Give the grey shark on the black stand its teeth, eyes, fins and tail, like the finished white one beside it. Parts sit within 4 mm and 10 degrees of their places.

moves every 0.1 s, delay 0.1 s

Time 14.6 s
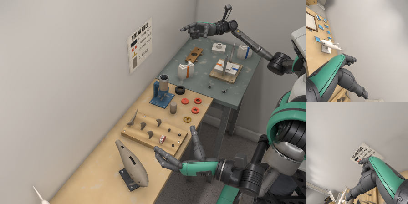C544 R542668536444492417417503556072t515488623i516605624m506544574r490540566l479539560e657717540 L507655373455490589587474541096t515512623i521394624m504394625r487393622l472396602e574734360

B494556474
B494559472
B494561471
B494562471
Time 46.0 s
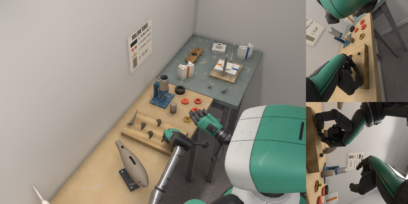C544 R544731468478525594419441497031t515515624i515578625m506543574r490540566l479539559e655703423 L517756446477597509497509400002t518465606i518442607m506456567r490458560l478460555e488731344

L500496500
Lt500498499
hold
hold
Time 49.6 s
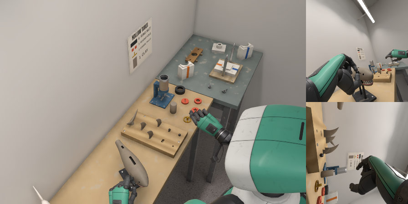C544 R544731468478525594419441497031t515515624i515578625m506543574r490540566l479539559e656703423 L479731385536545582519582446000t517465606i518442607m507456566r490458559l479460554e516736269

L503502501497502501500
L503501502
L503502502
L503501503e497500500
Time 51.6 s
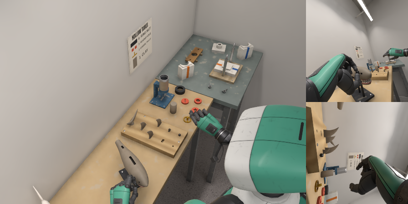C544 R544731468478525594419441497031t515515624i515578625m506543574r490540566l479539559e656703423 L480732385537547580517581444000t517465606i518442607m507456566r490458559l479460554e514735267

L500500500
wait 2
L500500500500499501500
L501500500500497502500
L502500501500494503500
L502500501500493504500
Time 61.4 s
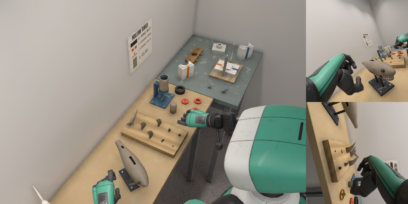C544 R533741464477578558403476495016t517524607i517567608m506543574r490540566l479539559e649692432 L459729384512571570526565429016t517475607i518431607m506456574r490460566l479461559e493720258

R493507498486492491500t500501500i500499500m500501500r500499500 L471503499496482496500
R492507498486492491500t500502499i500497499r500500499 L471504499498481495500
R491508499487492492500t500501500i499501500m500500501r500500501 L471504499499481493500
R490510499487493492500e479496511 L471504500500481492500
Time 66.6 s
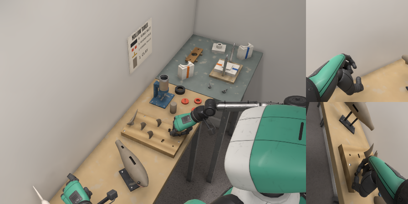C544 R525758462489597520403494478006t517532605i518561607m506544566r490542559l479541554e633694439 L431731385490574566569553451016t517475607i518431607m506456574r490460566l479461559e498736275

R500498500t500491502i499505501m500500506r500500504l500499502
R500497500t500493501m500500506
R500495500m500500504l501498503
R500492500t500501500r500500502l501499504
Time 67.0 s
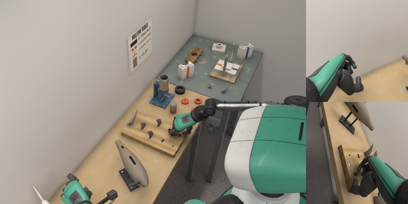C544 R525757462489597520403494478017t517523607i517566608m506544573r490542563l478540556e633693439 L431731385490574566569553451016t517475607i518431607m506456574r490460566l479461559e498736275

R500491500t500503500m500500501l501499503
R500492500t500504500m500500501r500500502l500500502
R500494500r500499501
hold
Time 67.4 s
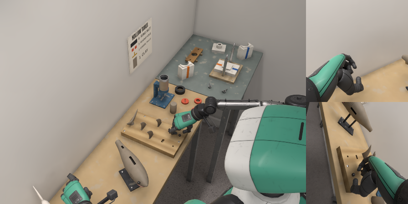C544 R525754462489597520403493478013t518527607i517566608m506543574r490541565l479539559e633692439 L431730385490574566569553451016t517475607i518431607m506456574r490460566l479461559e498736275

Rr500499501
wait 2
R501505499t500504500i500495500
R501510498t500503499i500499499
R501511498i500497499m500500499r500500499l500500499
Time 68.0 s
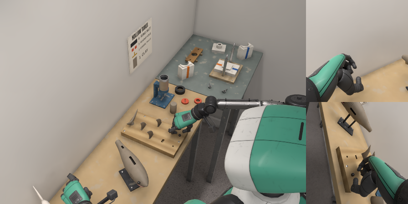C544 R526755462489597520403494478010t517529607i517564608m506543574r490540566l479539559e633693439 L431730385490574566569553451016t517475607i518431607m506456574r490460566l479461559e498736275

R500507499i500498500m500501500r500500501l500500501
R500505500t500498500i500499500r499500500l501500500
R500504500t500501499i500497499m500500498r500500499l500500499
Rt500501501i500499500m500500501r499500500l501500500
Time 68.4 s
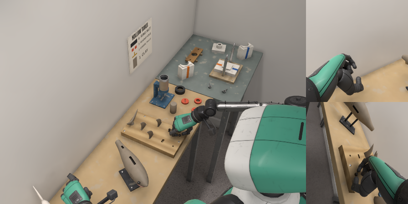C544 R526758461489597520403493478008t517530606i518563608m506544574r490540566l479539560e633694439 L431730385490574566569553451016t517475607i518431607m506456574r490460566l479461559e498736275

Rt500502500i500497499m500499500r500500499l500500499
Ri500498499m500500498r500500498l500501498
Rt501502500i501497499m500500497r500500497l500500497 L500500501
Rm500500497r500500497l501500497
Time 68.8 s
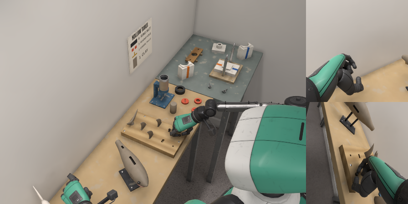C544 R526758462489597521403494478005t517532605i518561607m506543572r490540564l479539558e633694439 L431730385490574566569553451016t517475607i518431607m506456574r490460566l479461559e498736275

Rt500502500i500498500m500500497r500500497l501501498
Rt500502500i500498500m500500497l500501498
Rt500502500m500500497r500501498
Ri500498499m500501498r500501498l500501498
Rt500502500
Ri500498500r500501499
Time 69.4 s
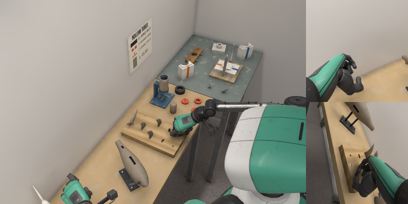C544 R526758461489597520403494478002t517535605i518559607m506544567r490541559l478541553e633694439 L431730385490574566569553451016t517475607i518431607m506456574r490460566l479461559e498736275

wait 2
R500500500i501497500
R500499500t501502500
R500498500
R500497500i500497499
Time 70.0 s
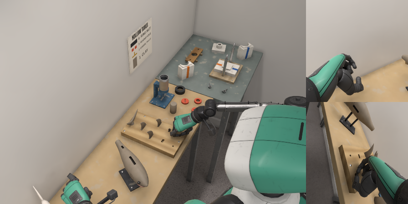C544 R526758461489597520403494478001t517535606i519558608m506544567r490542559l479541553e633694439 L431731385490574566569553451016t517475607i518431607m506456574r490460566l479461559e498736275

R500496500
R500496500i500498499l500499501e501495501
R500497500m500500501r500500501
Rt500502499
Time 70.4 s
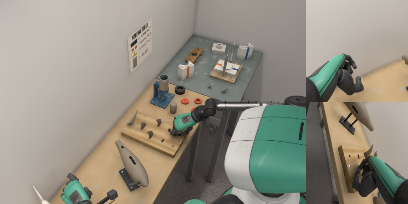C544 R526757461489597520403494478001t518535606i519557608m506544567r490542559l479541553e633693439 L431730385490574566569553451016t517475607i518431607m506456574r490460566l479461559e498736275

Ri500498499
hold
hold
R500492500500500501500
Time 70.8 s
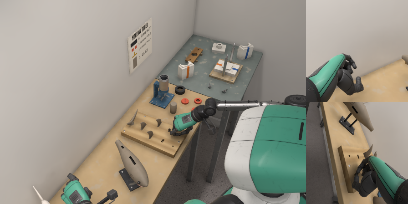C544 R526757461489597520403494478001t518535606i518557608m506544567r490542560l478540554e633693439 L431730385490574566569553451016t517475607i518431607m506456574r490460566l479461559e498736275

R498484499500499502500
R487479494500498507500
R474480486499497511500
R464482479498497515500
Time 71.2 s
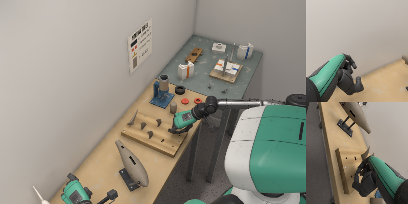C544 R524752461485597520403490477001t518535606i518557608m506544567r490542560l478540554e634692439 L431730385490574566569553451016t517475607i518431607m506456574r490460566l479461559e498736275

R462484475497497518500
R465486474497497520500
R470488473497496520500e494513498
R476489472497497520500
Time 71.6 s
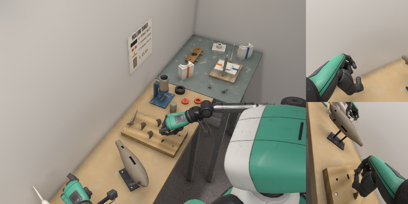C544 R507744450459590515411464474001t518535606i518557608m506544567r490542560l478540554e629697439 L431731385491574566569553451016t517475607i518431607m506456574r490460566l479461559e498736275

R479490470497497520500
R483490468497497520500t500503499i501497499
R485490466497498520500
R488491463497498520500m500500499
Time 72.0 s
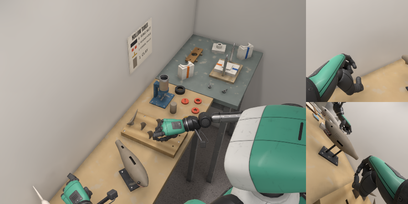C544 R498740438436576510425440472001t518535606i519557608m506544567r490542560l478540554e629707435 L431730385490574566569553451016t517475607i518431607m506456574r490460566l479461559e498736275

R490491460497498520500i500497498r500500499
R494491456497498520500
R497490452497499519500
R500491448498499518500
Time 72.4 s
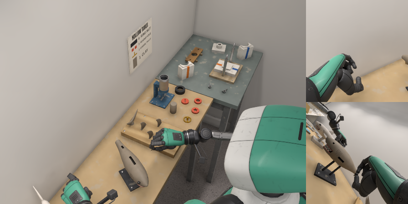C544 R494735422418557505444421474000t517535606i518557608m506544566r490542559l478540554e629732415 L431730385491574566569553451016t517475607i518431607m506456574r490460566l479461559e498736275

R502492446498499517500
R504494448498500515500e496531423
R504496452498500513500e496519431
R502499464499500510500e494511446
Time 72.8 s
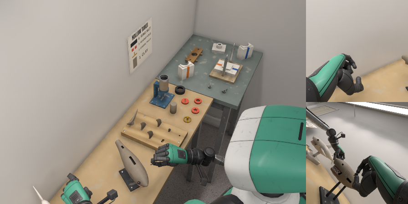C544 R494731401407538503463410476000t517535606i518557608m506544566r490542559l478540554e628745385 L431730385491574566569553451016t517475607i518431607m506456574r490460566l479461559e498736275

R499501477499499508500e492507461
R498502490 L500500500
hold
hold
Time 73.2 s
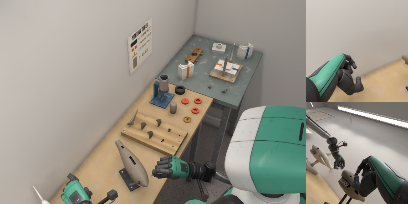C544 R494731393404529503471407477000t517535606i518557608m506544566r490542559l478540554e626746375 L431730385491574566569553451016t517475607i518431607m506456574r490460566l479461559e498736275

hold
hold
R499500500500499499500
R498500500499497498500
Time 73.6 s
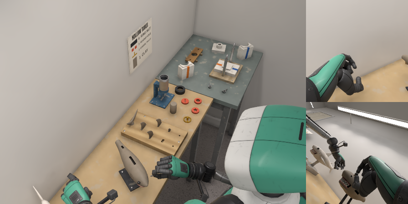C544 R494731393404529502471407477000t517535606i518557608m506544566r490542559l478540554e626746375 L431730385490574566569553451016t517475607i518431607m506456574r490460566l479461559e498736275

R498500500499495496500
R498500501498494495500
R498500501498494495500
R498500500498494496500
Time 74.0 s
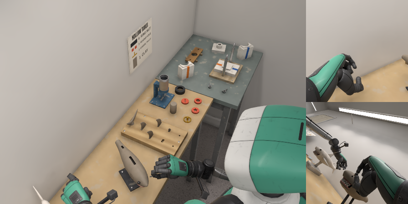C544 R493732392406534495468408477000t517535606i518557608m506544566r490542559l478540554e626745385 L431730385490574566569553451016t517475607i518431607m506456574r490460566l479461559e498736275

R497501500499496497500
R497501500499498498500
R497501500
R497501499
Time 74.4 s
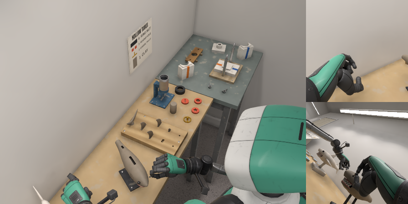C544 R492732392408537490466409477000t517535606i518557608m506544566r490542559l478540554e625744389 L431730385490574566569553451016t517475607i518431607m506456574r490460566l479461559e498736275

R496502499
R495502499
R495502500
R495501499
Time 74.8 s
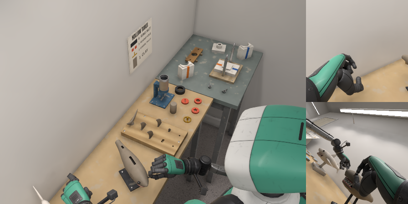C544 R491733392408538490465409477000t517535606i518557608m506544566r490542559l478540554e624745389 L431730385490574566569553451016t517475607i518431607m506456574r490460566l479461559e498736275

R496501499
R496501499
R496502499
R496502499
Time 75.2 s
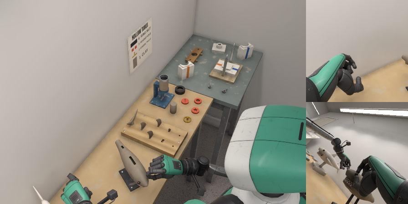C544 R489734392408537490466409477001t517535606i518557608m506544566r490542559l478540554e622745389 L431730385490574566569553451016t517475607i518431607m506456574r490460566l479461559e498736275

R497501500
R500499500
hold
hold
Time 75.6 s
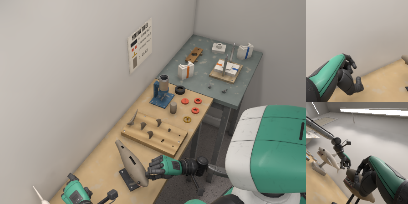C544 R488734392408537490466409477000t517535606i519557607m506544566r490542559l478540554e621745389 L431730385490574566569553451016t517475607i518431607m506456574r490460566l479461559e498736275

R500500500
hold
hold
Li499499501
Lt500504507i498494509
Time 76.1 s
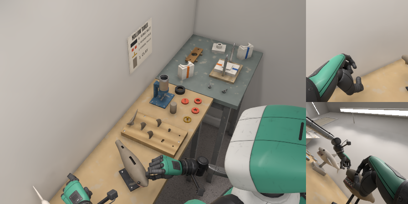C544 R488734392408537490466409477000t517535606i519557607m506544566r490542559l478540554e621745388 L431730385490574566569553451016t517475607i518431607m506456574r490460566l479461559e498736275

Lt501516516i497481517
Lt499529517i498470515
Lt499531509i500474507
Lt498522501
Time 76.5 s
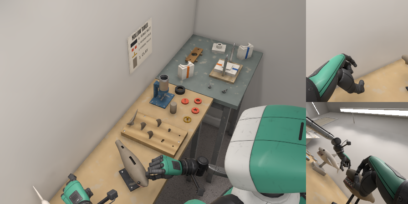C544 R488734392408537490466409477000t517535606i519557607m506544566r490542559l478540554e621745388 L431730385490574566569553451050t517496624i514406625m506456574r490460566l479461559e498736275

Lt498511498i501493498
Li500496499
hold
hold
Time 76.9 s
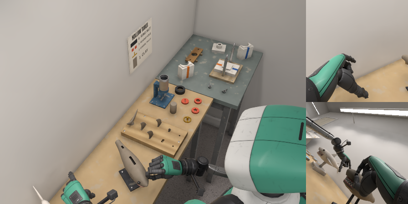C544 R488734392408537490466409477000t517535606i519557607m506544566r490542559l478540554e621745388 L431730385490574566569553451072t515512623i515395624m506456574r490460566l479461559e498736275

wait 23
Rt500504498i500498500l500501499
hold
hold
hold
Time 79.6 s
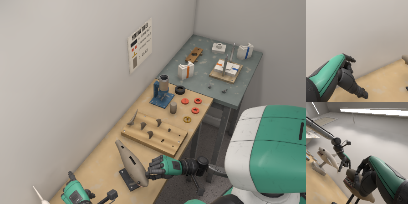C544 R488734392408537490466409477000t517536605i518558608m506544566r490542559l478541553e621745388 L431730385490574566569553451072t515512623i515395624m506456574r490460566l479461559e498736275

hold
hold
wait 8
Rt501503499i501497498
hold
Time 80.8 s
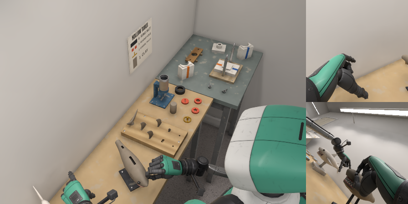C544 R488734392408537490466409477000t517536605i518558608m506544566r490542559l478541553e621745388 L431730385490574566569553451072t515512623i515395624m506456574r490460566l479461559e498736275

hold
hold
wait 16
Rt500501499i500498499 L502498503498501498500t500489502i500511502
R501500500t500501500i500499500 L505496508495503495500t500484502i500517502
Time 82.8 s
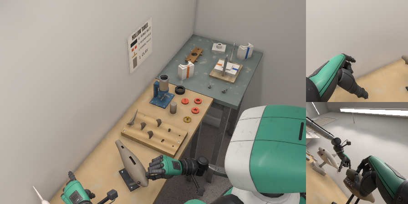C544 R488734392408537490466409477000t517535606i519557608m506544566r490542559l478541553e621745389 L431730385491575566570552450069t515510623i515397624m506456574r490460566l479461559e497736275

Rt500499500i500501500 L508490515491505492500t500484501i500516501
Rt500498500i500502500 L511485520488506489500t500489500i500511500
R500499500t500497501i500503500 L512481523486506488500t500490500i500511500
R502498500t500496501i500503499 L513481523485507487500t500488500i500512500
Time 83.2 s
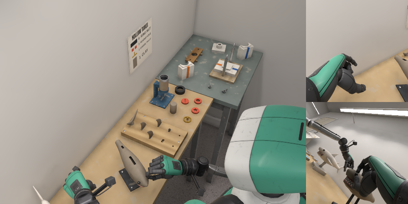C544 R489734392408538490465409477004t517533606i519559608m506544566r490542559l478541553e622745388 L435726392506584554571534439042t515493625i515415626m506456574r490460566l479461559e483732282

R510495501t500495501i499506500m500500503r500500502l500500502 L512483523485507488500t500488500i500511500e455479533
R519492503t500496500m500499505r500499505 L513484522485507488500t500490500i500512500
R528486509499500497500m500500506l501498503 L514486522485508488500t500491500i500505500
R533480516498499494500t500498500i499502500r500499504l501498503 L514487522485508488500t500492500i500506500
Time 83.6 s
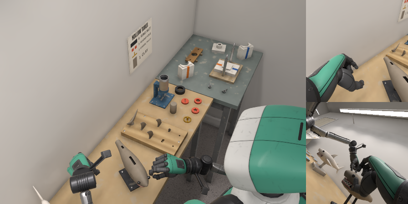C544 R495731393408539490464409477011t517528606i518565608m506543571r490541563l478541555e628743391 L441720399525591533568508427022t515480625i515429626m507456574r490460566l479461559e467723296

R533473528497499491500t500497500i499503500m500500503e537466553 L514489523485508489500t500499499i500505499m500500499
R531469536495499489500r500500502l500500502e535452564 L516491524485508489500t501497499i501509499m500500497r500500497l500499498
R528467542495499486500i500502500l500500502 L518493525485508489500t500500499i500501500m499500500r501500500l500500501
R525467544495500484500 L520495526484508490500t500495500i500502500m499500500r500500499l501500500
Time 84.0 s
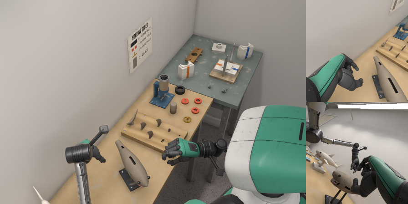C544 R508720406415551486451415481015t517526606i517568608m506543574r490540565l479539558e643725414 L448717408541590510559481422015t515476624i516436625m506456572r490460564l478461558e459715314

R524466545496502483500 L524497530484508492500t500500501i499497501m500500502r500500502l501500501
R524466544496504483500 L529499534484508493500i500501500e502479553
R525466543498508485500 L536502538485506497500t500500501i500498500e505478550
R525467543499511487500 L541505540487504501500t500499500e511481547
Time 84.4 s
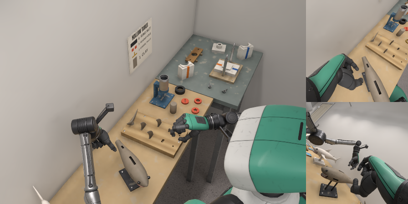C544 R518707424428569488432427488015t517526606i517568608m506543574r490541566l479539559e652696429 L459717420549586485549458423015t515475625i515434625m506457574r490460566l479461559e459707335

R526468542501515490500 L544510540492500506500
R526468542502518493500 L545512539496497510500
R526470541502520496500 L545515537499493514500
R525470541502520498500 L545516536502491516500
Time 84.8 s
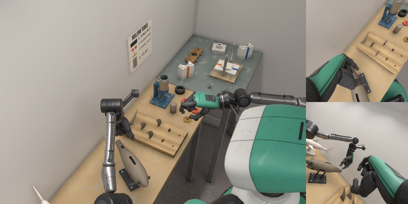C544 R528695441435576505424435504015t517525606i517568608m506543574r490541566l479539559e661681425 L476722435539590479556459428014t515474625i516433625m506456574r490460566l479461559e467704350

R526471542502519499500 L544518535504490517500
R526471542502517499500 L544518535505489517500e519493525
R525472541501514500500 L544519534506489517500e518484526
R523475538501511500500 L543521533506488516500e525486528
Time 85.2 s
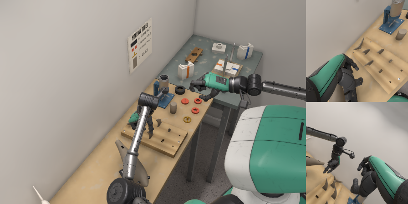C544 R539684459440577522426436520015t517525606i517568608m506543574r490541566l479539559e666675420 L493729449519598490574478436015t515474625i516432625m506456574r490460566l479461559e475702360

R518480530501507501500 L544523533506489515500e538493530
R513487520501504500500 L544525532506489514500e545493531
R507492510500502500500 L542525530506489513500e546485529
R503497503500501500500 L536523526506490512500e546484526
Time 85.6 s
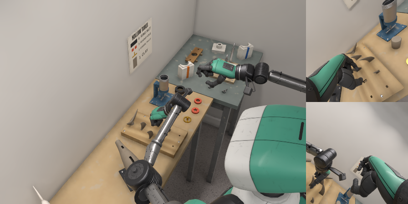C544 R544678468441576527428435524015t517525606i517568608m506543574r490541566l479539559e667673419 L508737461503600498583497445015t515474625i516432625m506456574r490460566l479461559e487699370

L524519518505492509500e538490518
L513513509504494506500e525496509
L504506503
L501502500501499501500
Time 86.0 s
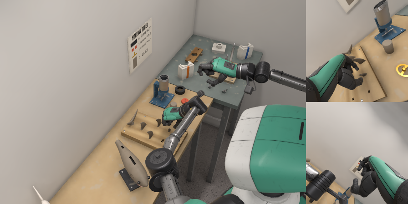C544 R545678468441576527428435525015t517525606i517568608m506543574r490541566l479539559e667673419 L516744468491599505588510454015t515474625i516432625m506456574r490460566l479461559e503695378

hold
hold
hold
L497507501500501500500t500494500i500504500e498499500
L495514502501501500500e498499500
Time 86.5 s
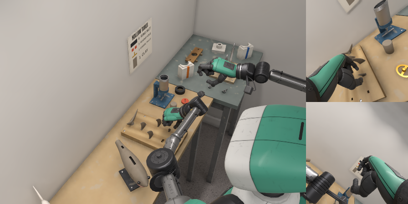C544 R545678468441576527428435525015t517526606i517568608m506543574r490541566l479539559e667673419 L516745468491599505588510454013t515473625i516433625m506456574r490460566l479461559e503695378

L495516502i500505500e499500500
L498512501t500495500i500505500
L499507500t500495500i500505500
L500504499t500495500i500505500
